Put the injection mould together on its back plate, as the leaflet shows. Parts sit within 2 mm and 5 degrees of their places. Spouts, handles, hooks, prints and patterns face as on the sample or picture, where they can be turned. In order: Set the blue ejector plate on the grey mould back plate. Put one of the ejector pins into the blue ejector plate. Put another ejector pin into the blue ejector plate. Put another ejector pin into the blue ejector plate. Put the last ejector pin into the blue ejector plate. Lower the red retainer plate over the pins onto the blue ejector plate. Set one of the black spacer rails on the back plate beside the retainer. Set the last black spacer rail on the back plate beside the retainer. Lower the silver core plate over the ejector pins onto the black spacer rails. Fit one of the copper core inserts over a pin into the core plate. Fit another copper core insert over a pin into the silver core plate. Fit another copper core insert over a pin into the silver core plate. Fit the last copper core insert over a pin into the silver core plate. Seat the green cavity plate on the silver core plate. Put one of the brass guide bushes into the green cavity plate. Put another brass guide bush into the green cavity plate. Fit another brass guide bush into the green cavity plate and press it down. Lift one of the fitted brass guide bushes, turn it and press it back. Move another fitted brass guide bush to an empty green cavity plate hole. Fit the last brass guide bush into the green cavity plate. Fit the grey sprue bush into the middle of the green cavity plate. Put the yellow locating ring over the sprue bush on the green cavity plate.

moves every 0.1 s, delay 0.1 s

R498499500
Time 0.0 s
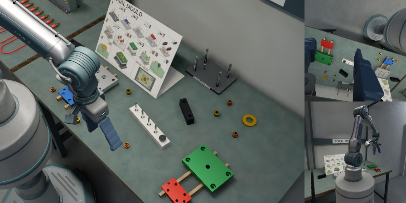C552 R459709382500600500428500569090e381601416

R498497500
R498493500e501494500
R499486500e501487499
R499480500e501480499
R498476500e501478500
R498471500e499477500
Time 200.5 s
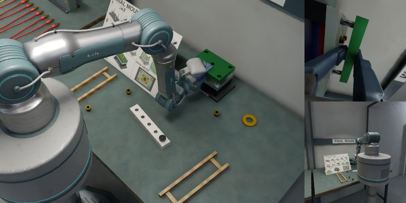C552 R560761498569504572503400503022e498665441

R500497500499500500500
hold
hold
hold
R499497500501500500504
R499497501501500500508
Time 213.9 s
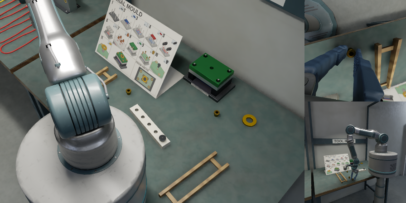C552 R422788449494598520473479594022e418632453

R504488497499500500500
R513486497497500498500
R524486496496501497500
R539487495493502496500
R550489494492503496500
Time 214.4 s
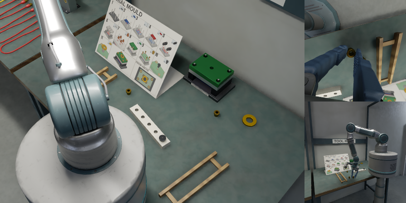C552 R431782448498599514473486595023e427625455

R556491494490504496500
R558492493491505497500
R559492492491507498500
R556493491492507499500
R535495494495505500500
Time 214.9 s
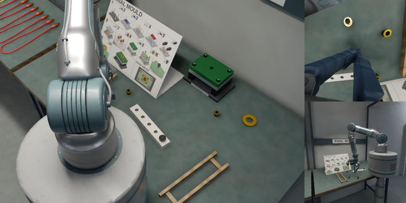C552 R460778445501600498482502598000e459620458

hold
hold
R496499498501499502529
R495500496502498504500
R490502493503496508500
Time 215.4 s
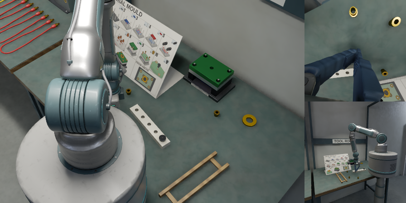C552 R462778444498600498482502598000e464619458

R482503491503494511500
R476503489503492514500
R474503489504491515500
R474503488503491516500
R475503487502491516500
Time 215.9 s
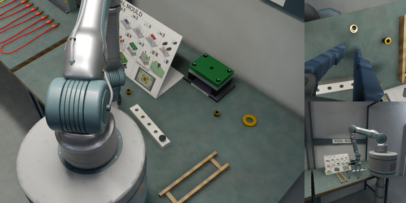C552 R451780440476597501470492595029e468625460

R476502488502490516500
R476502488502490516500
R479501489501491514500
R482501490501493512500
R488501493500495508500
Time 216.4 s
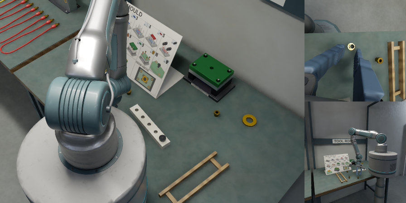C552 R440781435454589497459481589029e473633461

R493500495500497505500
R497499498
hold
hold
R498502499
R497504499500499501500
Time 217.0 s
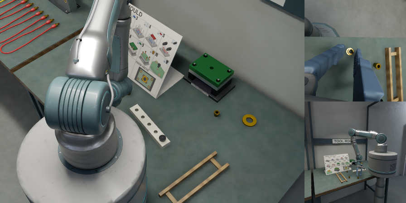C552 R438782434450586496458480588029e474635462

R496507499
R497509499
R498511499
R499511499
R500509499
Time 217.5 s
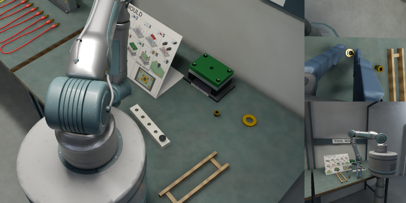C552 R437787434449586495457479588029e473641463

R500505498
R500502499
hold
R500500499501499500471
hold
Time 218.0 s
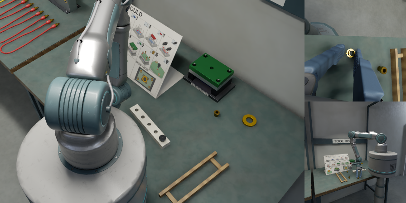C552 R437789434449586495456479587020e473642463

hold
hold
hold
hold
R500494499
R500487499
